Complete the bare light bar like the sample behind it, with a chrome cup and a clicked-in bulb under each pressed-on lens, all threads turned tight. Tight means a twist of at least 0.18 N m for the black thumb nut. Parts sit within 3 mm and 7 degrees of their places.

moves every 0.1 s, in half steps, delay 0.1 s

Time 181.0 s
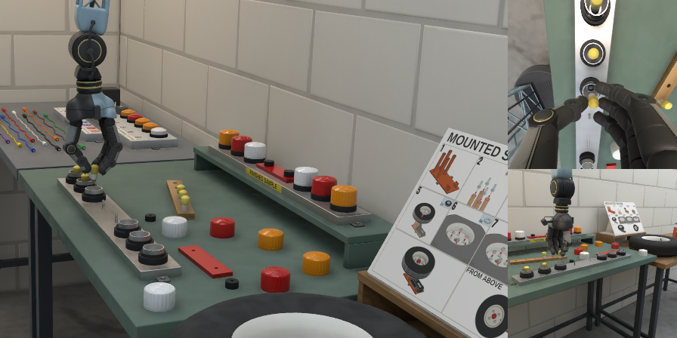C513 R408618742505600502590495543015t500481676i530514677m500520679r470514677e412433735

Ri500502501r500502501
Rm500495499
Rt500505499i500499500m500493498r500499500
Rt500508498i500498499m500492498r500498499
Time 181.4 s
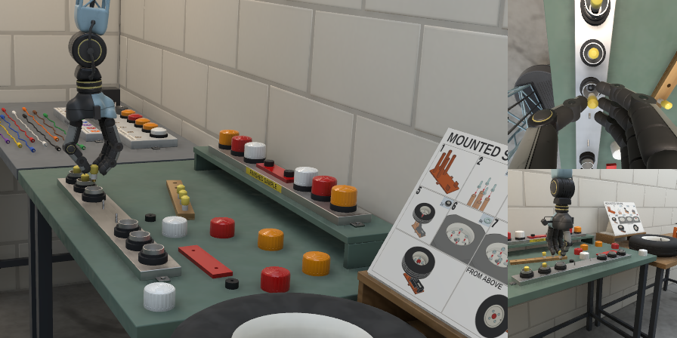C513 R408618742505600502590495543016t500480676i530515678m500519679r470516678e413433735

R498508499503500499500t500507498
R496516499503500497500t500506498m500493498
R499528497503500497500t500503499i500501500m500493498e508530502
R498534499504500495500t500502499m500494498r500501500e510536503
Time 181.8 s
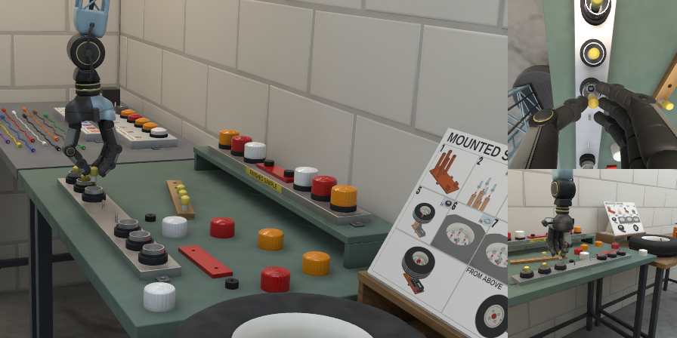C513 R407620742506600503590493543015t500481676i530514677m500520679r470514677e414437735

R498532499t500501500r500501501e512536502
R500526500i500501501m500495499r500502501e510528501
R500520500t500502499m500494498
R500512500m500495498
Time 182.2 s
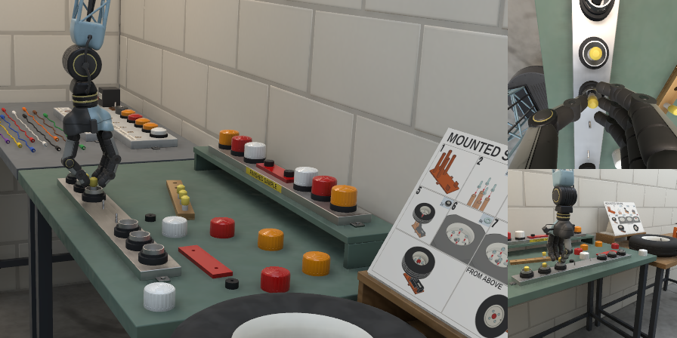C513 R407627742508600504590491543016t500480676i530515678m500519679r470515678e416444736

R500504500
Rm500496499
Rt500504499m500494498r500499499
Rt500505498i500498499m500493498r500498499
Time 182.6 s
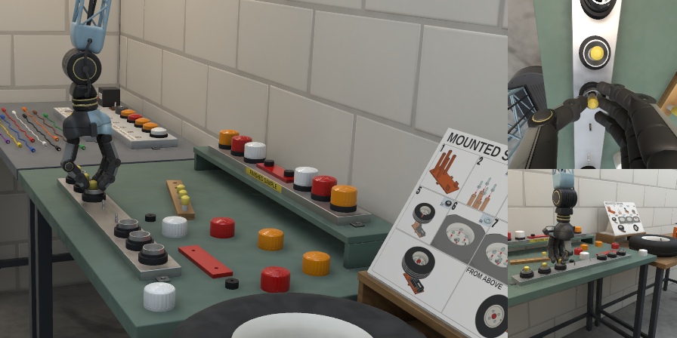C513 R407627742508600505590491543016t500480676i530515678m500519678r470516678e416444735

R500500500t500506499
hold
hold
hold
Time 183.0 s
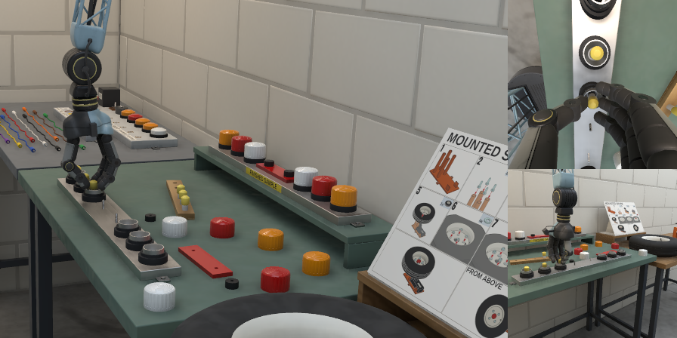C513 R407627742508600505590491543015t500481676i530514677m500519679r470514677e416444735

R500500500
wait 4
R502502501t500502499m500496499
R502504501500502500500t500499500m500500501
Ri500501500m500501500r500501500
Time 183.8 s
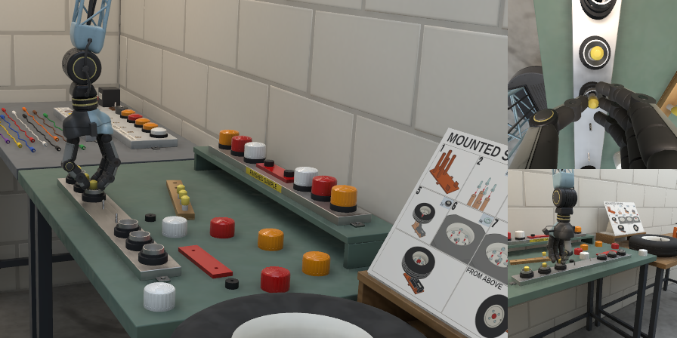C513 R407627742508600505590491543016t500481676i530514677m500520679r470514677e416444735

R500504500500502500500t500499500
R500504500500504500500t500499500i500502500m500502500r500502500
R500502500t500497500i500503500m500502500r500503500
R500498500t500493500i500507500m500506500r500506500
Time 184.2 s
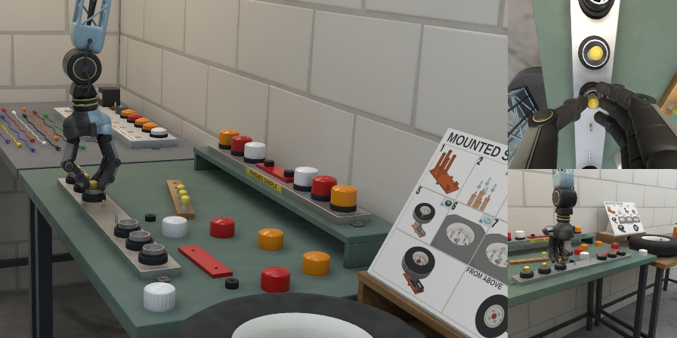C513 R407627742508600504591491541017t500480676i530515677m500521679r470515677e416444735

R502494501t500491501i500508501m500507500r500507501
R502488501499500502500t500493500m500506499r500506501
R503486499498498506500t500498500m500500499r500504501
R503484499495496509500
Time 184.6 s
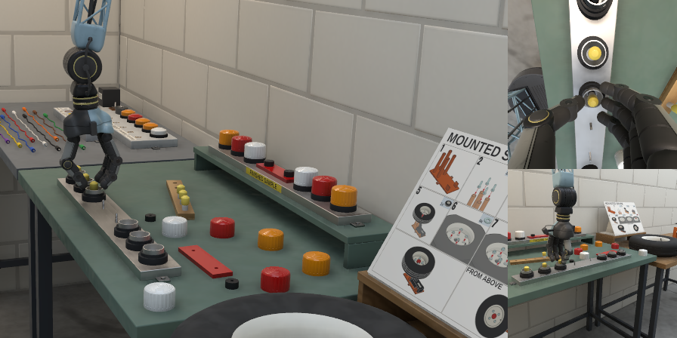C513 R407626742507600504591491540030t500473676i530522678m500527679r470521677e416443735

R504484499495496511500i500501500m500497500
R504488501496496507500r500501500
R504492501496498505500
R502496501
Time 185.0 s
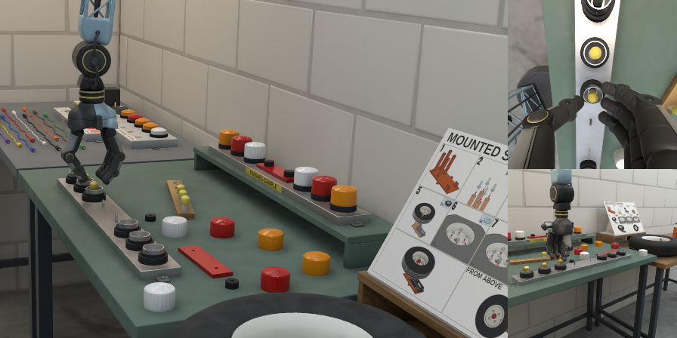C513 R408623742501600501590498543028t500473676i530523678m500525678r470523678e414439735

hold
hold
Rt500502500i500498500m500499500r500499500
R500500500500502500500t500505500i500495500m500495500r500496500
Rt500505500
